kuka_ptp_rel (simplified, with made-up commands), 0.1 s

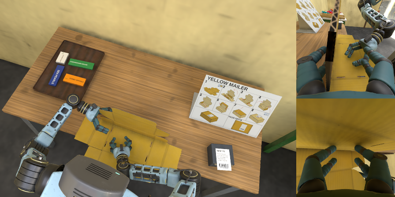R joints 47 24 -106 110 -17 -68 2, 396 49 830, 74 36 -57, -43 90 1, 42, tips 18 -29 131, 19 29 130, -19 31 131, -19 -31 131. L joints 17 30 -16 81 108 -88 6, 444 122 926, -11 -96 -26, -99 9 9, 85, tips 19 50 131, 19 -51 131, -19 -45 132, -19 50 131. Torso joints 742. Base. Camera 20 -93 2085, 48 6 -88, 30 -95 10

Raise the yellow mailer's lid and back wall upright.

R: GRIP(47.1)
L: PTP_REL {A1 -0.38, A2 -0.06, A3 0.24, A4 1.21, A5 -1.79, A6 5.09, A7 8.53}
L: GRIP(84.2)
